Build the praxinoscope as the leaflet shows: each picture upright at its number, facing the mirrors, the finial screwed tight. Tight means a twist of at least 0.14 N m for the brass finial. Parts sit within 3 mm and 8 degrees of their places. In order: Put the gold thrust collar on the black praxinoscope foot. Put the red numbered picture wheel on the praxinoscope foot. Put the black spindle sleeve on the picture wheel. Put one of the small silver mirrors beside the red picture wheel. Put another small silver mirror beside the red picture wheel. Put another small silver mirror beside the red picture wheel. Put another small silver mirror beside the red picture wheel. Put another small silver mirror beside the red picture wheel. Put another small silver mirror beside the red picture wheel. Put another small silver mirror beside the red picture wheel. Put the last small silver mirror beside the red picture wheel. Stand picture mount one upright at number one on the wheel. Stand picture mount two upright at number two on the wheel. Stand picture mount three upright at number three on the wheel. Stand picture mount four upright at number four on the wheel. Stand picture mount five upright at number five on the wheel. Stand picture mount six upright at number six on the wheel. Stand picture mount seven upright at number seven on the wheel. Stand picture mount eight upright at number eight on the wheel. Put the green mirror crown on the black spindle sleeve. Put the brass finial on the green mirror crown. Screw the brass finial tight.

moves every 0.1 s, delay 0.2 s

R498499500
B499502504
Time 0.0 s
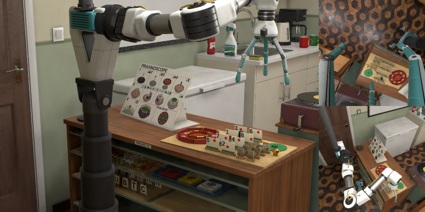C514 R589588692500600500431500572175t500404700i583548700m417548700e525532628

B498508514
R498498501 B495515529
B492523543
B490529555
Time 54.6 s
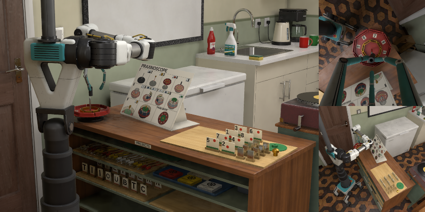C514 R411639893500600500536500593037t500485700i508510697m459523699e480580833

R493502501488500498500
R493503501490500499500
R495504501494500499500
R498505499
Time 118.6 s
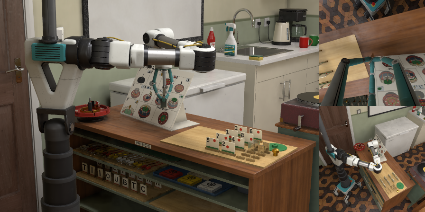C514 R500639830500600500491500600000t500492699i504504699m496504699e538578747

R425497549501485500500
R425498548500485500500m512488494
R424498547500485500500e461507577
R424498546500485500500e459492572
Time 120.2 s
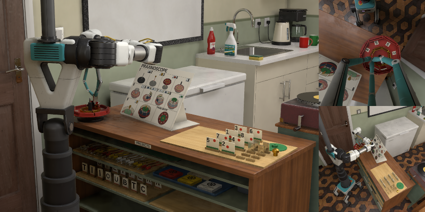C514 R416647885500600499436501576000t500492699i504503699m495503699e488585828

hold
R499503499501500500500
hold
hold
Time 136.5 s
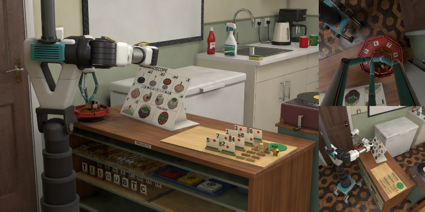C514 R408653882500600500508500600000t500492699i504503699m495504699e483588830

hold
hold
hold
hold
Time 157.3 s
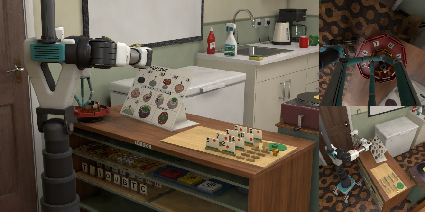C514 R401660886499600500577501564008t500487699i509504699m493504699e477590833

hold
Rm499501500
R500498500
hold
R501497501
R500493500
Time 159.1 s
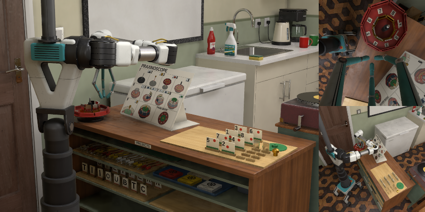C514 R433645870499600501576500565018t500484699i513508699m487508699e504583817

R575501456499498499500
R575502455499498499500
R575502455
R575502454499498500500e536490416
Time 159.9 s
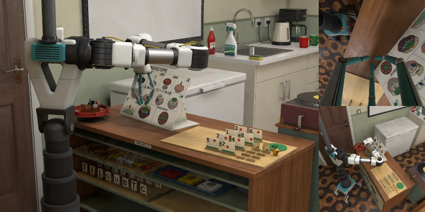C514 R481646841499600500573500568018t500484699i513508699m487508699e534580771

R574502453
R573502453499498499500
R573503452
R573503451500498499500
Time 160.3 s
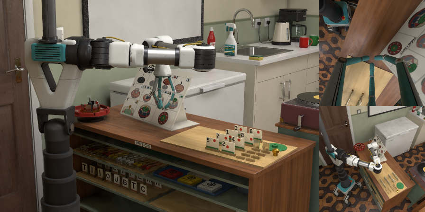C514 R505648826500600501572500570018t500484699i513508699m487508699e538576744

R573502451500498500500
R573502450
R573502450500498499500e485488451
R572503450
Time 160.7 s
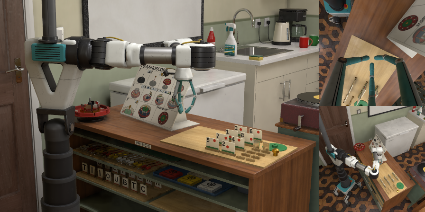C514 R528649811499600500570500571018t500484699i513508699m487508699e535571721

R571503449500498499500
R571504449
R571504448500498499500
R571504448500498499500e491496482
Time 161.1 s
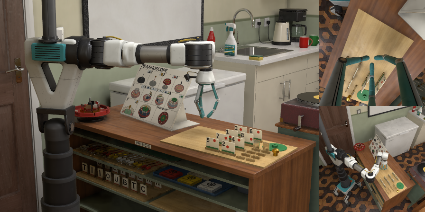C514 R551650795499600500569500573018t500484699i513508699m487508699e530568707

R571503448e494500488
R570503447500498499500e498502495
R570503448e500503499
R566506449500498499500
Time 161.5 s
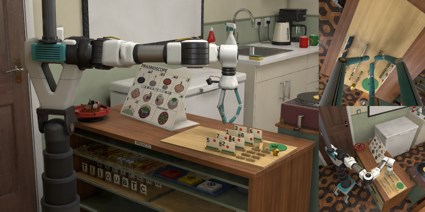C514 R573652778499600500567500574018t500484699i513508699m487508699e526566700

R559510454
R545516464499499499500
R528521477
R514523489
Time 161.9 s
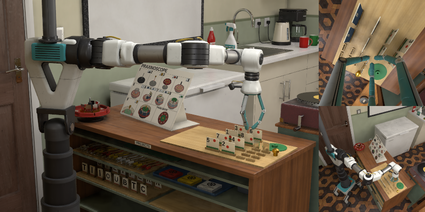C514 R594655763499600501566500575018t500484699i513508699m487508699e526566700

R504522495
R500519498
R498517499
R498514500
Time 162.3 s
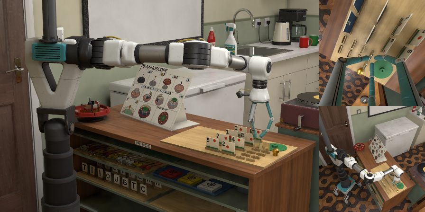C514 R599662758499600500566501575018t500484699i513508699m487508699e528567702

R498511500
R499508500
R499505500
hold
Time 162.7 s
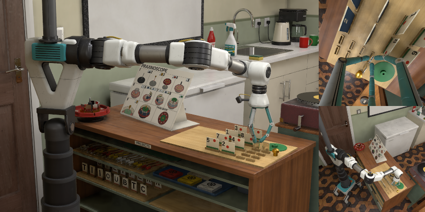C514 R599667758500600500566500576018t500484699i513508699m487508699e528567703

hold
R498499499
R498499499
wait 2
Rt500504500i497498500m503498500
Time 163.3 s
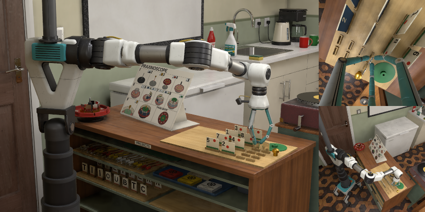C514 R599668758500600500566500575018t500484699i513508699m487508699e529567704

R497498498
Rt500504500m503498500
Rt500504500i497498500m504498500
R498492499t500504500m503498500
R498484500t500505500i497498500m504498500
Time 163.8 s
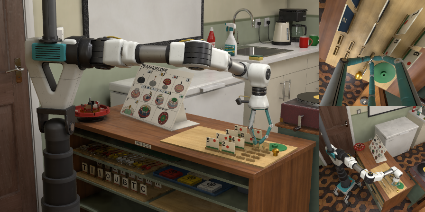C514 R599668758500600500566500575011t500489699i510506699m490506699e528567704

R499469500t500499500i501500500m504497500
R498455501m504497500
R494440503m501499499e496498493
R487432508500501500500t500509498i494496498m504497498e496500492
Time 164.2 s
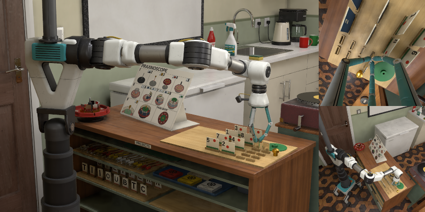C514 R599665758500600500566500575006t500491700i509505699m493505700e528567703

R470442519500504500500t500514496i488493496m509494496
R452458532500506500500t500514495i484491494m515490493
R438477542500508500500i487491494m514488492
R431488547500509500500i489491495
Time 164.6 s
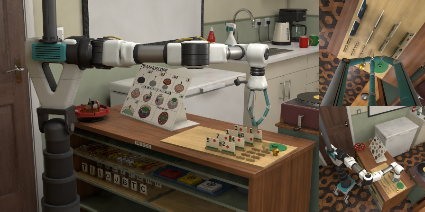C514 R596646761500600500566500575002t500492700i506505699m496505699e526566699

R428494548500510501500m513489493
R427496548500510501500m512490494e505505509
R427497548500510501500
R427497549500509501500
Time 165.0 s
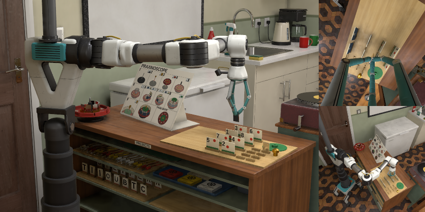C514 R577641775501600500573499568001t500492699i505504698m496504698e525564697

R428497548500509501500i489492495m512489494
R427497548500509501500
R427498547501510501500
R427497547501510501500
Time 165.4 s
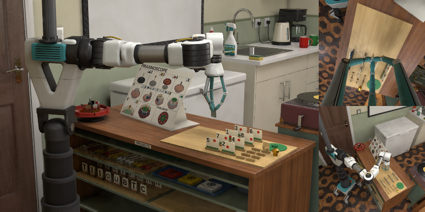C514 R554640791501600499580500560001t500492699i505504698m496504699e528566703

R427497547501510501500
R426497547500510501500
R426498547500509500500t500513495m512488494
R426497547500509500500
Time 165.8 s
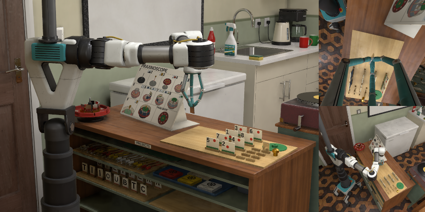C514 R532640806500600500586500551001t500492699i505504698m496504699e533569715

R426497546500510500500
R426497546501510501500e503514571
R426497546501510501500m511488494e498511574
R426497545501509500500
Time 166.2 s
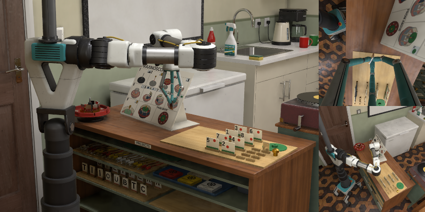C514 R510639822501600499591500542001t500492699i505504698m496504699e537574736

R426497545500509500500
R425498545500510500500
R425498545500510500500e474507581
R425498544501510500500
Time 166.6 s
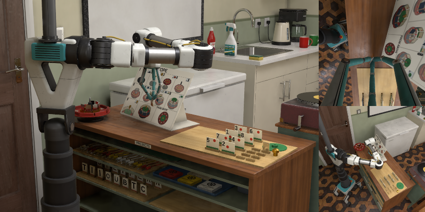C514 R487639837500600500594500533001t500492699i505504698m496504699e536578762

R425497544501510500500
R425497544501509501500
R425498544501509501500
R425498544501509500500
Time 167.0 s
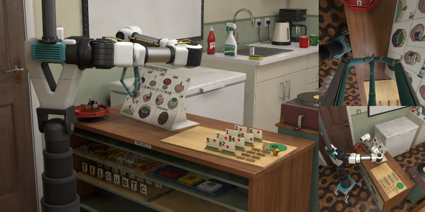C514 R464638852501600499598500522001t500492699i505504698m496504699e527580789

R425498544501510500500t499513495i490493496m511487494
R425498544501510500500
R425498544501510500500i488492494m513491493e438497551
R424498543501509500500e434495547
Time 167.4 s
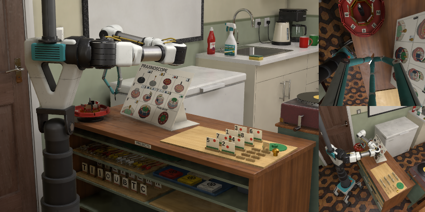C514 R441638867500600499599500512001t500492699i505504698m496504699e511581811

R424498543501509500500e431494542
R425500542501509500500e430496536
R434512537501508500500
R445525530501507500500
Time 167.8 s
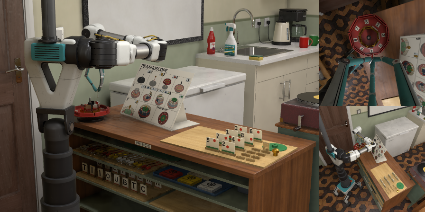C514 R418638882500600499600500502001t500492699i505504698m496504699e490580828

R464538519
R481542510
R494536503
R498525500
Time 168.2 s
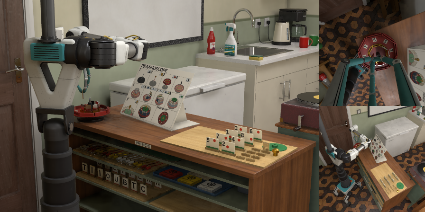C514 R400644893501600499600499494001t500492699i505504698m496504698e470582836

R500514499
R499508498
hold
hold
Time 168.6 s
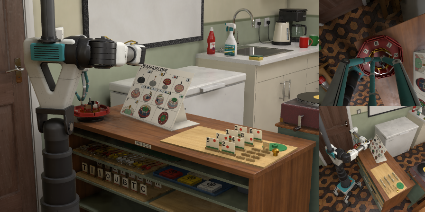C514 R398654894500600499600500493001t500492699i505504698m496504698e469587836

hold
Rm512490494
hold
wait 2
R499500499501501503500
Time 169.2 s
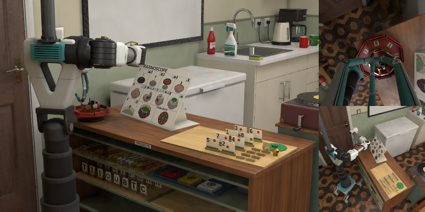C514 R398655894500600500600500493001t500492699i505504698m496504699e469588836

R500501498502502506500
R501503498
R501503498502501504500
R499504498
R498504499
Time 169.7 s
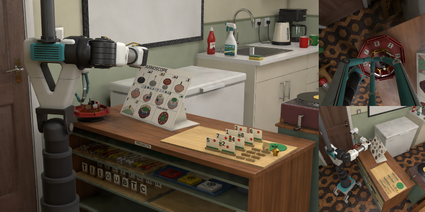C514 R398655894496600501600504491001t500492699i505504698m496504699e472590835

R499505499
R499506500e500500500
R499507499
R499507499
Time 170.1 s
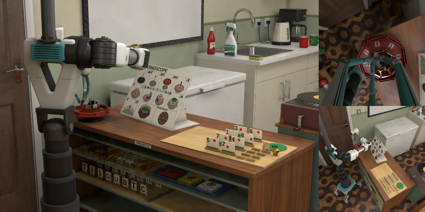C514 R398657893494600502599506491001t500492699i505504698m496504699e473591834

R499505499
hold
hold
hold
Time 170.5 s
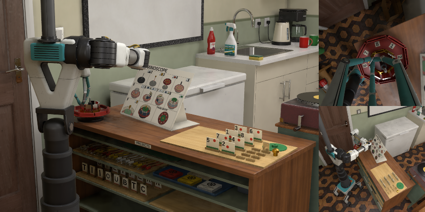C514 R398659893494600502599506491001t500492699i505504698m496504699e474591834

hold
Rm512489494
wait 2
Rt500506497i494496497m506494497
R500500499t500501500i500500501m501500500
Rt500499500i501500500m499501500
Rt500499500i501501500m499501500
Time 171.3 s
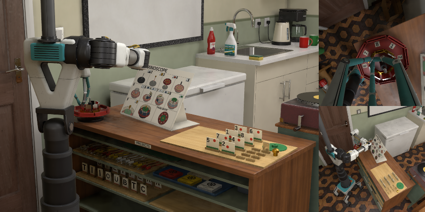C514 R398660893494600502599506491001t500492699i505504698m496504699e474591834

Rt500498500i502501500m498501500
Rt500498500i502501500m498501500
Rt500495500i505502500m493502500
hold
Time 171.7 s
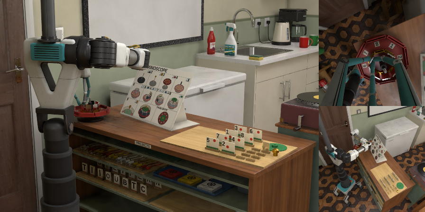C514 R398660893494600502599506491006t500490699i507506699m494506699e474592834

Ri504501501
hold
Rm499500500
R500498499
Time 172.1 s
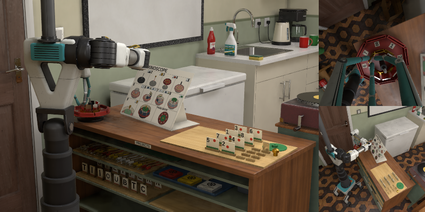C514 R399660893494600502599506491017t500485699i513508699m488508699e474592834

hold
R501497499
R500493499499500499500
R500485500499500498500
R500473499499500497500
R501459498499499497500
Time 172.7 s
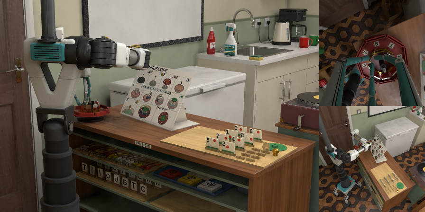C514 R399659893494600502599506491018t500485699i513508700m487508699e474591833

R513457490499498497500
R533465478499495497500e531482491
R553479466499493497500e553489479
R566490459499492498500
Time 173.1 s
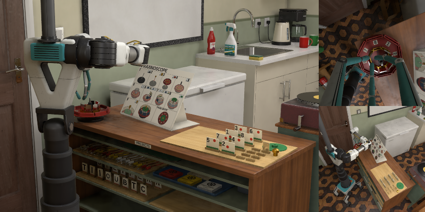C514 R400649893497600501600503492018t500485699i513508700m487508699e474586835

R571496456499491499500
R572499455499491499500
R571500454499491499500
R571501454499491499500
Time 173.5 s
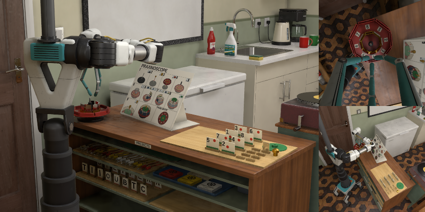C514 R419644881499600501600501500018t500485699i513508700m487508699e492584826

R570502453499491499500e559499441
R570502454499491499500e556497436
R570501454499491500500e552493432
R570501454499491500500
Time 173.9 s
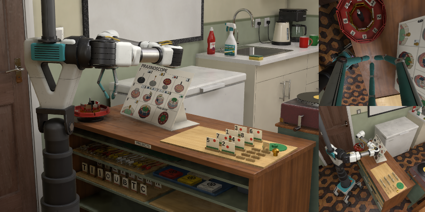C514 R441645867500600501599500510018t500485699i513508700m487508699e512585809

R570501453499491500500
R570501453499491499500
R570501453500491499500
R570502453500491499500
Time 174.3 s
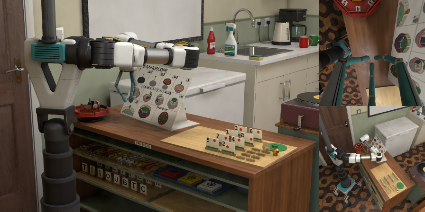C514 R464646852499600501598501520018t500485699i513508700m487508699e528583787

R570501453500491500500
R570502453499491500500
R570502453499491499500
R570502453499491499500
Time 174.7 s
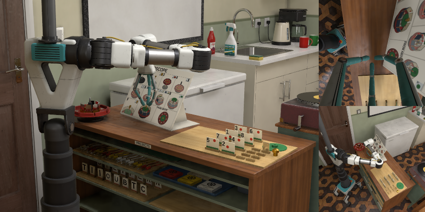C514 R486647837500600501596500529018t500485699i513508700m487508699e536580760

R570502452500491499500
R570501452500491499500
R569502452500491499500
R569502452500491499500
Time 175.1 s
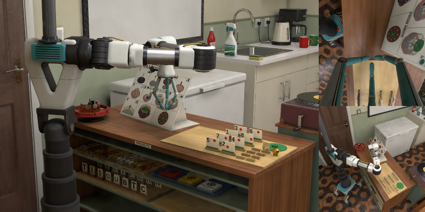C514 R509648822500600500592500539018t500485699i513508700m487508699e537575735

R569502452500491500500e485487447
R570502452500490500500
R569502451500490500500
R569503451500491499500
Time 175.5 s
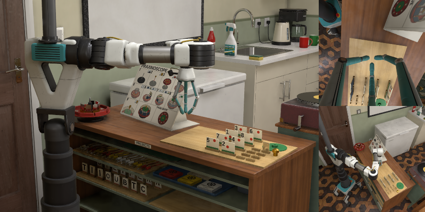C514 R531649807500600500588500548018t500485699i513508700m487508699e533569715

R569503451500491499500
R569503451500491499500
R569503451500491499500e492495485
R569503450499491499500e494499489
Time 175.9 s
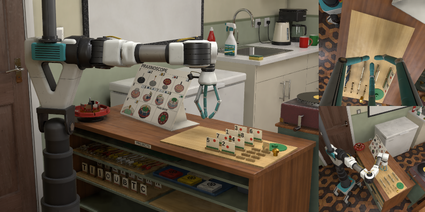C514 R553650791499600501583500557018t500485699i513508700m487508699e528566703

R568503450499491499500e496501493
R568503450500491499500e499502498
R568503450500491499500e503503505
R568503450500490499500e506505511
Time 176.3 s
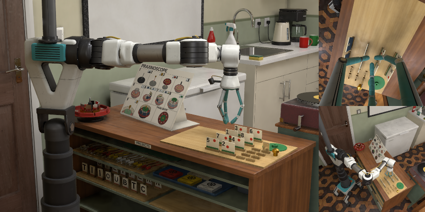C514 R575652776499600500577501564018t500485699i513508700m487508699e525565698

R564506453500491499500
R557510458499492499500
R543515467499494499500
R527520479
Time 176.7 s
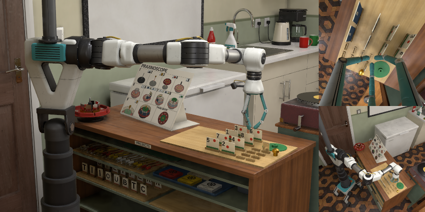C514 R596653760499600501570500572018t500485699i513508700m487508699e526566700

R513522489500498498500
R504522496
R500519498
R498516499
